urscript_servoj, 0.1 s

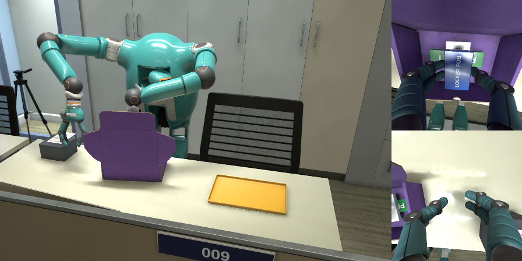R joints 109 68 -106 103 -100 51 -26, 563 -237 131, 34 3 -94, 0 -100 -3, 32, tips 0 -25 145, 12 24 147, -12 24 147. L joints 98 33 -83 81 -97 78 -15, 528 20 91, 8 1 -100, 10 -99 0, 44, tips 0 33 145, 12 -28 147, -12 -28 146. Torso joints 452. Base. Camera 1747 442 762, -90 -13 -41, -15 99 2
servoj([1.8984, 1.1903, -1.8535, 1.7982, -1.7423, 0.8896, -0.4585]) # right
rq_move(190) # right
set_thumb([0.000, -0.025, 0.145]) # right
set_index([0.012, 0.024, 0.147]) # right
set_middle([-0.012, 0.024, 0.147]) # right
servoj([1.7023, 0.5720, -1.4406, 1.4114, -1.6928, 1.3538, -0.2531]) # left
rq_move(166) # left
set_thumb([0.000, 0.033, 0.145]) # left
set_index([0.012, -0.028, 0.147]) # left
set_middle([-0.012, -0.028, 0.146]) # left
set_torso([0.452])
set_base([0.000, 0.000, 0.0000])

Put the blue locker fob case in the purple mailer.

servoj([1.8990, 1.1919, -1.8532, 1.7999, -1.7425, 0.8894, -0.4585]) # right
rq_move(189) # right
set_index([0.012, 0.024, 0.146]) # right
set_middle([-0.012, 0.024, 0.146]) # right
servoj([1.6624, 0.5406, -1.4617, 1.3693, -1.7300, 1.3080, -0.2627]) # left
rq_move(195) # left
set_thumb([0.000, 0.019, 0.142]) # left
set_index([0.012, -0.017, 0.144]) # left
set_middle([-0.012, -0.017, 0.144]) # left
set_base([0.000, 0.000, 0.0003])
